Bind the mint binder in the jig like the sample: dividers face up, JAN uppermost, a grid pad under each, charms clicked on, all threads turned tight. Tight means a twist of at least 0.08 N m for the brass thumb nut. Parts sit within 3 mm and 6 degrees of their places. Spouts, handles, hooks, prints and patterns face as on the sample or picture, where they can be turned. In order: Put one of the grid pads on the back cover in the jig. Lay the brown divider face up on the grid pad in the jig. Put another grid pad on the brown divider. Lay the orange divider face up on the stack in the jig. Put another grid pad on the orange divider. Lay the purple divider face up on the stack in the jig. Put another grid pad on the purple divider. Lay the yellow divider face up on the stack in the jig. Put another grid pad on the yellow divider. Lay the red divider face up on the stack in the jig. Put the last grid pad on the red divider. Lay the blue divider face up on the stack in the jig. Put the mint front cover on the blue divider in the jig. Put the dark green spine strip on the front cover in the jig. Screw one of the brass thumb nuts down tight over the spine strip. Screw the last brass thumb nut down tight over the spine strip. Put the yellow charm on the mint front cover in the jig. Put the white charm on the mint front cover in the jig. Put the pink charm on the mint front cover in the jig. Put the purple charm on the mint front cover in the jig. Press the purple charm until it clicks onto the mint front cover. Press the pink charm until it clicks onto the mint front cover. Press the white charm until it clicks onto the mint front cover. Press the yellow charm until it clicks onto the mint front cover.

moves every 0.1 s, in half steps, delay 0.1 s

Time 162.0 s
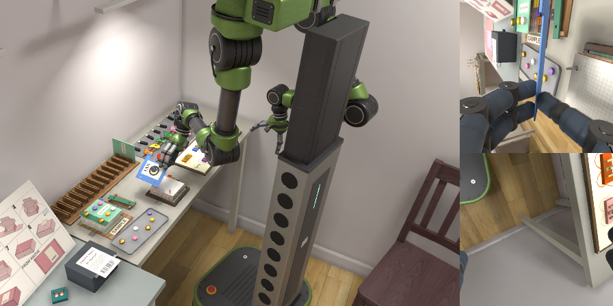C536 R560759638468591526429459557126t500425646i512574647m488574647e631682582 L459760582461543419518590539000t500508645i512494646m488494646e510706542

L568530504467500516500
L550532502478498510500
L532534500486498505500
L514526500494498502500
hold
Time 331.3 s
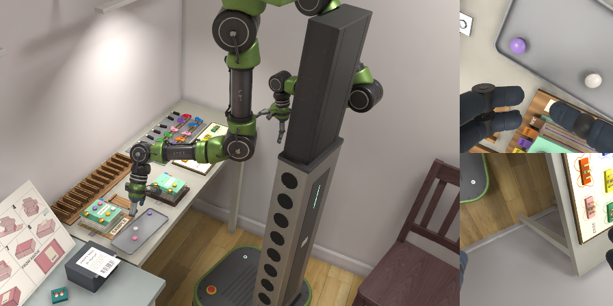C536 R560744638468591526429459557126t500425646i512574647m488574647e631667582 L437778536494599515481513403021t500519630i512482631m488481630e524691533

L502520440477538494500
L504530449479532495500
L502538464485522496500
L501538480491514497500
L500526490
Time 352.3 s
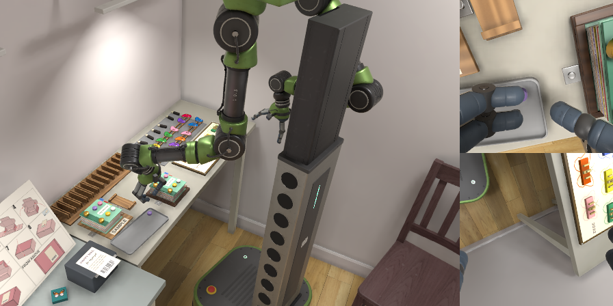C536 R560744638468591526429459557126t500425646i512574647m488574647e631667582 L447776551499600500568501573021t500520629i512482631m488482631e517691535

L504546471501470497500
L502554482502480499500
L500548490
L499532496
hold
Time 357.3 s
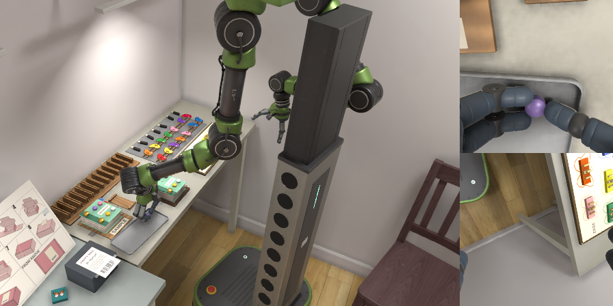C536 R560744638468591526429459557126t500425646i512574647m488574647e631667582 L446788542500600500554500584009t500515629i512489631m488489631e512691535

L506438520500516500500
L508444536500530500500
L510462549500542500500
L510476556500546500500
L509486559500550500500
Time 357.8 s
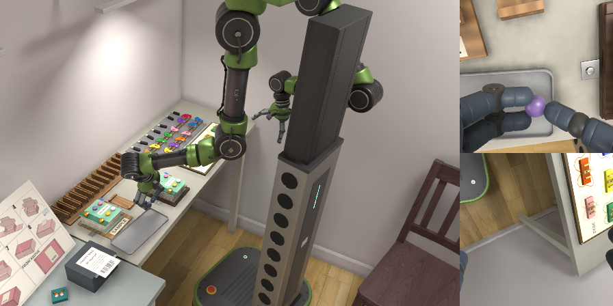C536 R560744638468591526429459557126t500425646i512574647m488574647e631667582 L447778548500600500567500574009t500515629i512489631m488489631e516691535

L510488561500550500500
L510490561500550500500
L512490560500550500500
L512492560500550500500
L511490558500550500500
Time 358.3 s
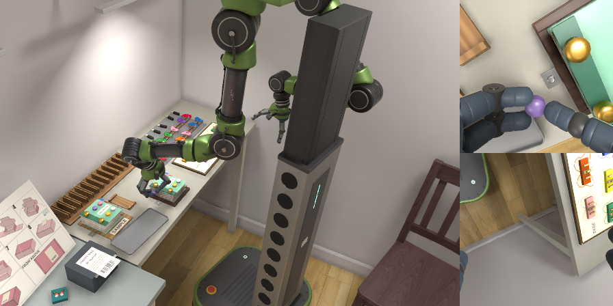C536 R560744638468591526429459557126t500425646i512574647m488574647e631667582 L449776561499600500589501546009t500515629i512489631m488489631e513691535

L509490559502550499500
L511490558502550499500
L512492560500548500500
L512492560501548502500
L511492555502544503500
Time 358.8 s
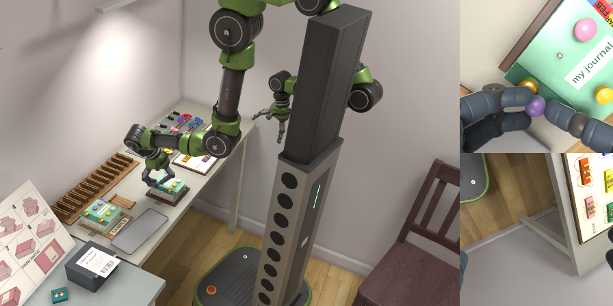C536 R560744638468591526429459557126t500425646i512574647m488574647e631667582 L452774574499600500600501509009t500515629i512489631m488489631e508691537

L510494546503538505500
L508502533501528502500
L504512519499518498500
L501512509499510496500
Li500502498m500501500
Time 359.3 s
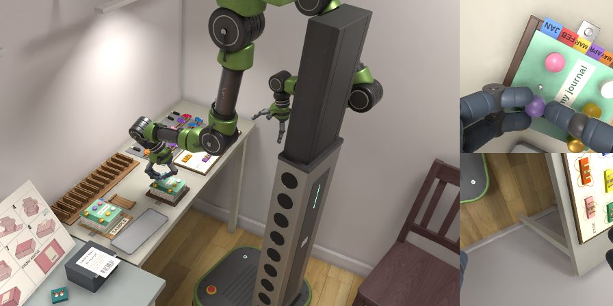C536 R560744638468591526429459557126t500425646i512574647m488574647e631667582 L453775581499600501599501489009t500515629i512489631m488489631e506691539

hold
hold
hold
L506506505
L508512509499500498500
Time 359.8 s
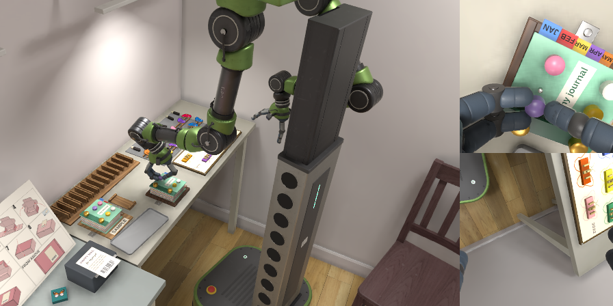C536 R560744638468591526429459557126t500425646i512574647m488574647e631667582 L453775581499600501599501488009t500515629i512489630m488489631e505691540

L507516510
L505516507
L502514503
L503512501
hold
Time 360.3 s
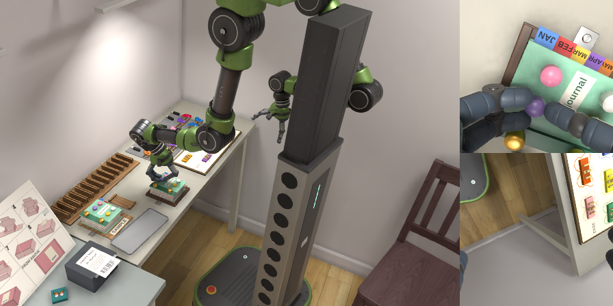C536 R560744638468591526429459557126t500425646i512574647m488574647e631667582 L454779582500600500599500488009t500515629i512489630m488489631e504691541

L502504499
L500502500
hold
hold
hold
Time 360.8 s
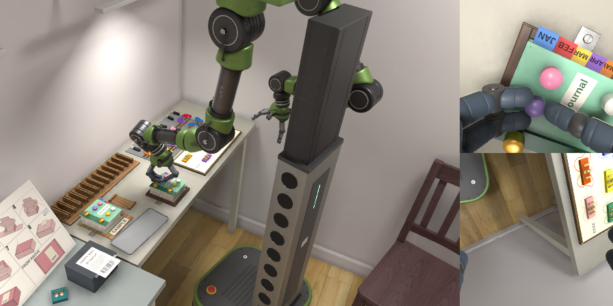C536 R560744638468591526429459557126t500425646i512574647m488574647e631667582 L454779582500600500599500488009t500515629i512489630m488489631e503691541

Lt500499500i500501500m500501500
Lt500501500i500500501m500500501
Lt500502500i500498500m500498500
Lt500503500i500497500m500497500
Lt500504500i500495500m500495500
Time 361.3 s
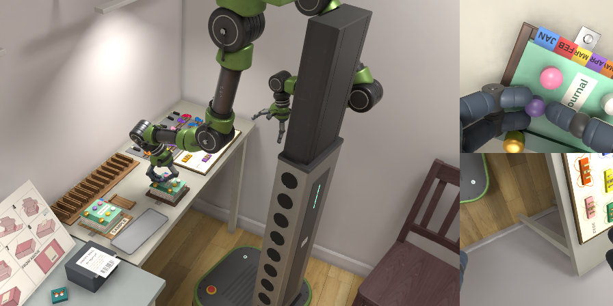C536 R560744638468591526429459557126t500425646i512574647m488574647e631667582 L454779582500600500599500488012t500517630i512487631m488488631e503691541

Lt500504500i500495500m500494500
Lt500502500i500496500
Li500497500m500497499
hold
hold
L502492499
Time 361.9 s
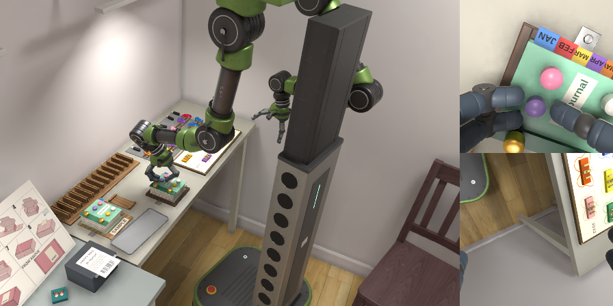C536 R560744638468591526429459557126t500425646i512574647m488574647e631667582 L454779582500600500599500488021t500520630i512482631m488482631e503691541

L502480499
L494470499498494501500
L480468499500486500500
L467472498500478500500
L459474497501472502500
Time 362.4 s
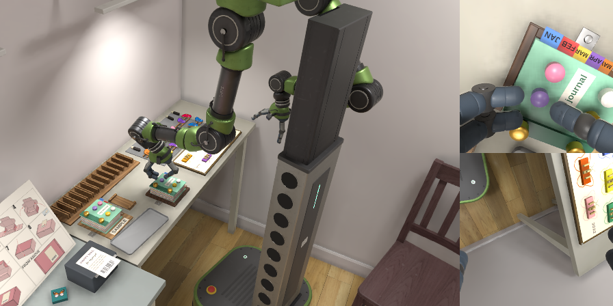C536 R560744638468591526429459557126t500425646i512574647m488574647e631667582 L452775582500600500600500494021t500520630i512482631m488482630e503691541

L462478497500474500500
L469482497500478500500
L479486498500484500500
hold
hold
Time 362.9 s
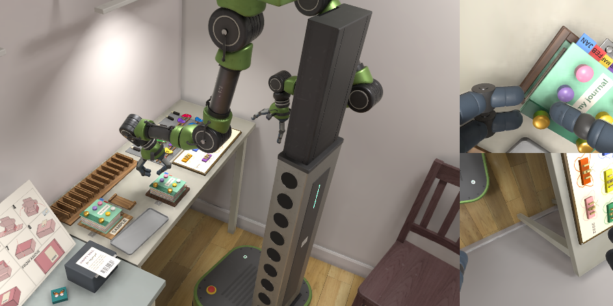C536 R560744638468591526429459557126t500425646i512574647m488574647e631667582 L446771582500600500600500509021t500520630i512482631m488482630e501691541

hold
hold
Lt500501509
hold
Lt500503509
Lt500509509
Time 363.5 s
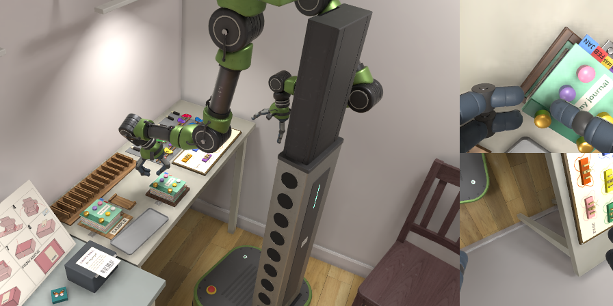C536 R560744638468591526429459557126t500425646i512574647m488574647e631667582 L445771582500600500600500510022t500521636i512482631m488482630e501691541

Lt500511507
hold
Lt500504502
hold
hold
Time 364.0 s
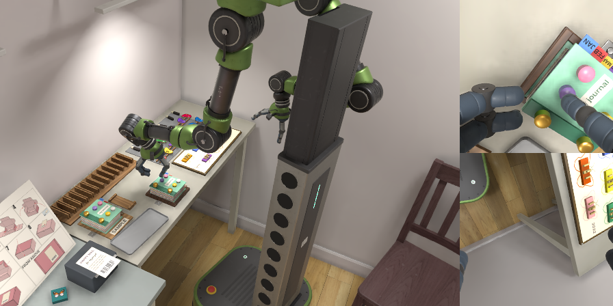C536 R560744638468591526429459557126t500425646i512574647m488574647e631667582 L445771582500600500600500510034t500532645i512482631m488482630e501691541

L502508499
L502518499
L502524499
L502526499
L502528499
L501534497
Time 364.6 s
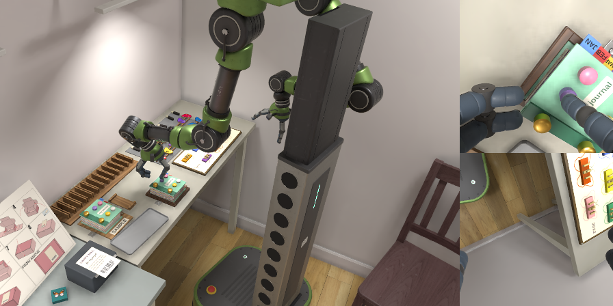C536 R560744638468591526429459557126t500425646i512574647m488574647e631667582 L446773582501600500600499509033t500532645i512482631m488482630e499690542

L499532498t500501502
Lt500502504
Lt500503505
Lt500503506
Lt500504506
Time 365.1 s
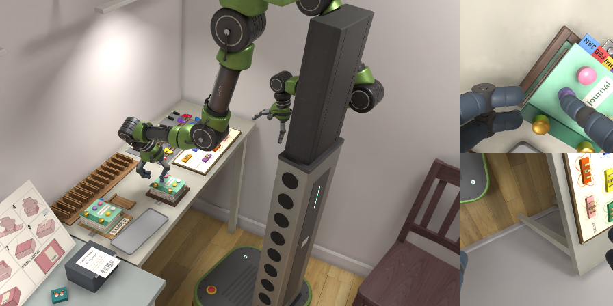C536 R561744638468591526429459557126t500425646i512574647m488574647e631667582 L446774582503600501600497509033t500532645i512482631m488482630e498690543

L502532499498500508500t500505505
L502526499t500505503
L502514499t500505500
L506500505t500505497
L511488519t500504494
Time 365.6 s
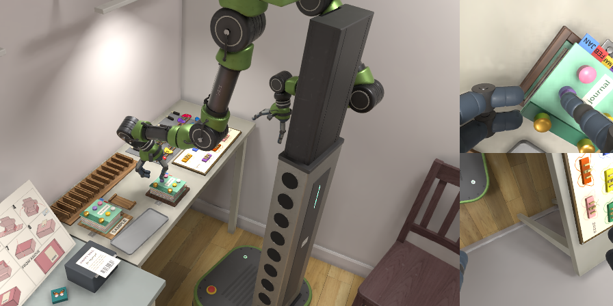C536 R561744638468591526429459557126t500425646i512574647m488574647e631667582 L445773582503600501600497509034t500532648i512482631m488482630e498690543

L517484532t500504493
L519488538t500499496
L517500532t500497501
L511512519t500497503
L506520508
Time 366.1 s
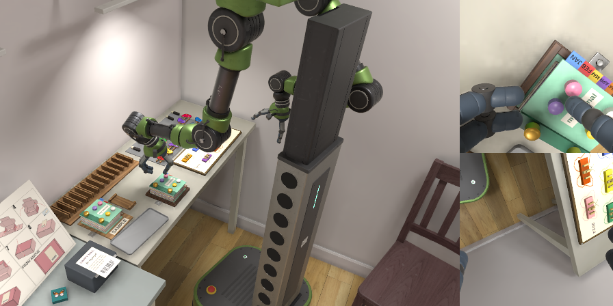C536 R560744638468591526429459557126t500425646i512574647m488574647e631667582 L448772587500600500600500509036t500535642i512482631m488482630e501690542

L501522502t500499502
L500524500t500499501
L499530498t500498502
L499532498t500498503
Lt500497504
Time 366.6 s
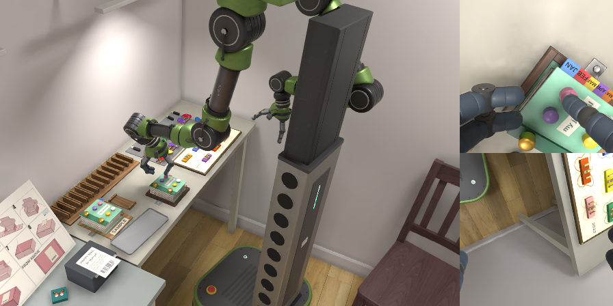C536 R561744638468591526429459557126t500425646i512574647m488574647e631667582 L449774588501600500600499509034t500533644i512482631m488482630e499690543

Lt500497505
Lt500499505
Lt500500504
Lt500501502
L499532498t500502500
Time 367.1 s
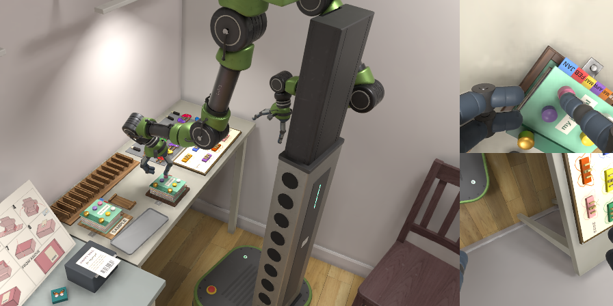C536 R561744638468591526429459557126t500425646i512574647m488574647e631667582 L449773589503600501600497509033t500531648i512482631m488482630e498690544

L501516497t500502497
L505498497t500502495
L525486487t500502495
L549478476
L569480467t500500501
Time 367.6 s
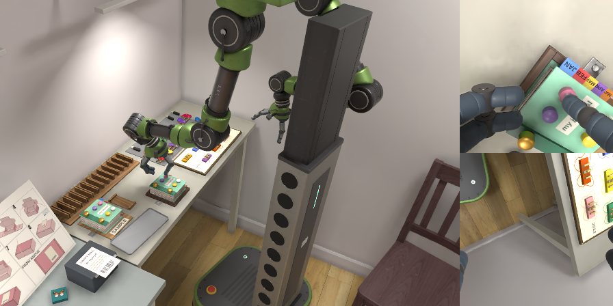C536 R560744638468591526429459557126t500425646i512574647m488574647e631667582 L450773588501600500600499509035t500533643i512482631m488482630e503691541

L574490466t500499503
L558506475
L534518486
L515526494t500499501
L505528497
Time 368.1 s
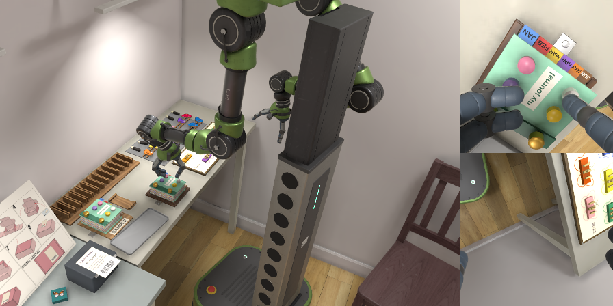C536 R561744638468591526429459557126t500425646i512574647m488574647e631667582 L462772582499600500600501509034t500533645i512482631m488482630e513691535

L500528500
L499532498
L499532498t500500502
Lt500501504
Lt500502505
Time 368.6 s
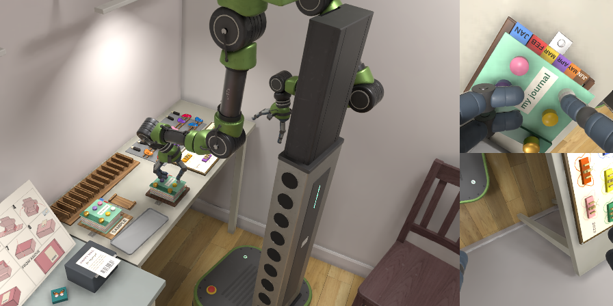C536 R561744638468591526429459557126t500425646i512574647m488574647e631667582 L462774582502600501600498509032t500531644i512482631m488482630e511691536

Lt500503506
Lt500505506
Lt500507505
Lt500508503
L501532497t500508500
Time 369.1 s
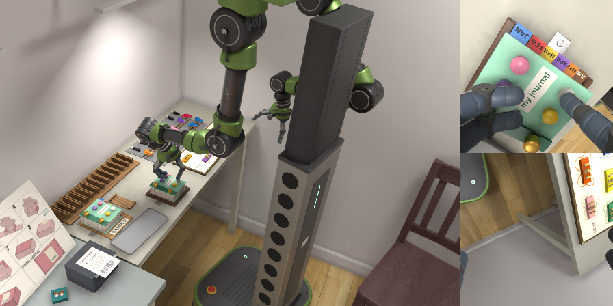C536 R561744638468591526429459557126t500425646i512574647m488574647e631667582 L462773582504600501600496509033t500532648i512482631m488482630e510691536

L501518497t500508497
L501502494t500507495
L496488481t500506495
L491480470t500504496
L487484463t500497500
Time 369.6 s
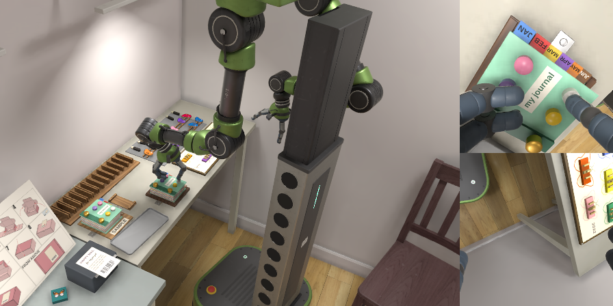C536 R560744638468591526429459557126t500425646i512574647m488574647e631667582 L461773581501600500600499509039t500538643i512482631m488482630e513692535

L488498465t500495503
L492512474t500495504
L495520486
L497524495t500498501
L497524499
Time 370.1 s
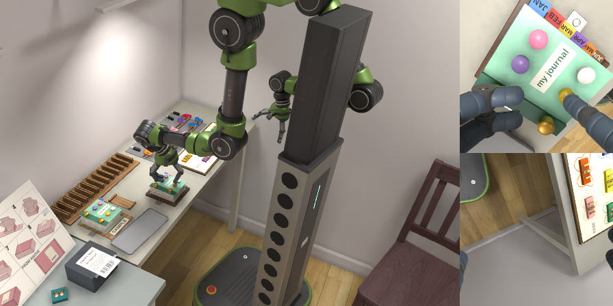C536 R560744638468591526429459557126t500425646i512574647m488574647e631667582 L459773576500600500600500509035t500534645i512482631m488482630e514691534

L499530498t500497500
L499532498t500495501
Lt500494502
L496530498t500494503
Lt500494504
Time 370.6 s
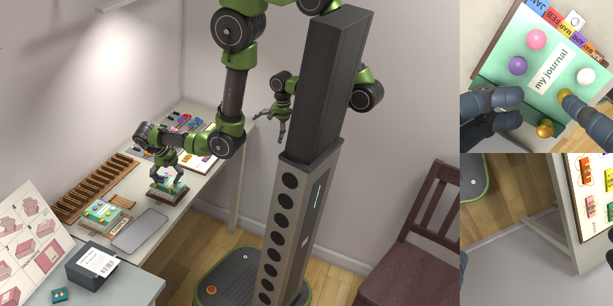C536 R561744638468591526429459557126t500425646i512574647m488574647e631667582 L460774576503600501600497509033t500532644i512482631m488482630e512691535

Lt500495504
Lt500496504
Lt500501502i500494500m500494500
L496522498t500505491i500488500m500488500
L496504498t500501482
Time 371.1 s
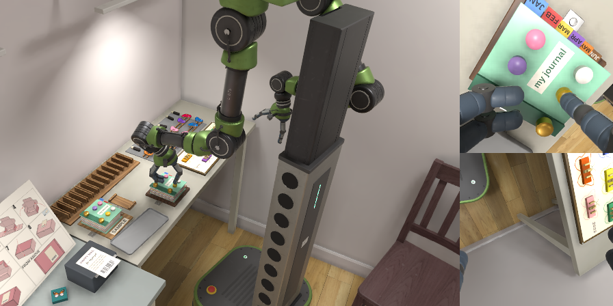C536 R561744638468591526429459557126t500425646i512574647m488574647e631667582 L460773576504600501600496509036t500532647i512479631m488479630e511691536

L506474498502496513500
L518436502505494518500t500501496i500498500m500497500
L552422508506494515500t500502507i500503499m500503499
L588428515t500502502i500499500m500499500
L605444518501498502500t500498497i500501499m500501499
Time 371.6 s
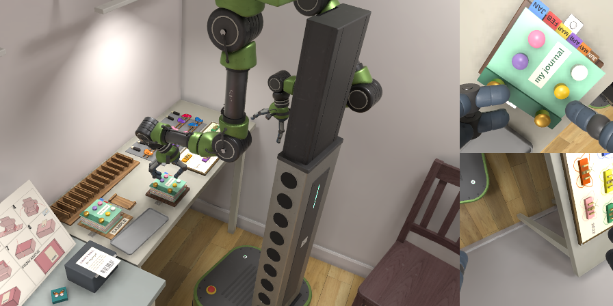C536 R560744638469591526429459557126t500425646i512574647m488574647e631667582 L463766576495600503599504512046t500535637i512471631m488471630e523691529

L603456519499502496500t500491493i500504499m500504499
L582468514t500485492i500509497m500509497
L561478511t500486493i500509497m500509497
L539486507501500497500t500504498i500495501m500495501
Lt500510501
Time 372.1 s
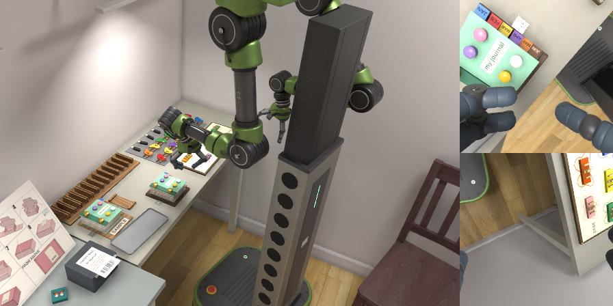C536 R560744638468591526429459557126t500425646i512574647m488574647e631667582 L480758579496600502599504511027t500522628i512478628m488478628e529689520

hold
Lm500496501
hold
hold
hold
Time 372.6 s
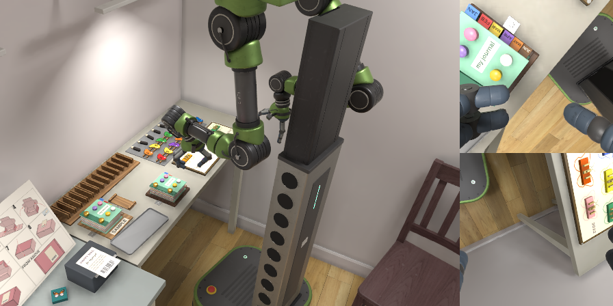C536 R560744638468591526429459557126t500425646i512574647m488574647e631667582 L483757580497600502599503511045t500532629i512470630m488470630e530688519

hold
hold
hold
hold
hold
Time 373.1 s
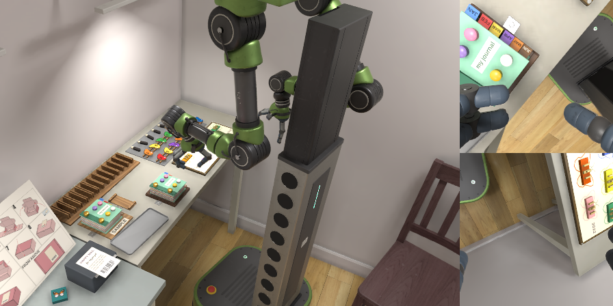C536 R560744638468591526429459557126t500425646i512574647m488574647e631667582 L483757580497600502599503511045t500532629i512470630m488470630e530688519

done
